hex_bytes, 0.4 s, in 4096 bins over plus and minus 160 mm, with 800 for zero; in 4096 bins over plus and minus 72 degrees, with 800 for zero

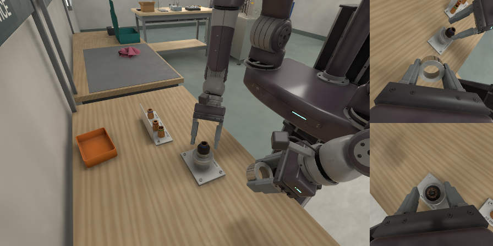R 73 425 444, -14 81 -57, -97 0 25, 64. L 181 362 274, -41 80 44, 51 -20 84, 54. Base. Camera 539, 1 61 79, 100 -2 0

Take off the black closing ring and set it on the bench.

79C8018B4800800800529800800800800800800870800800800
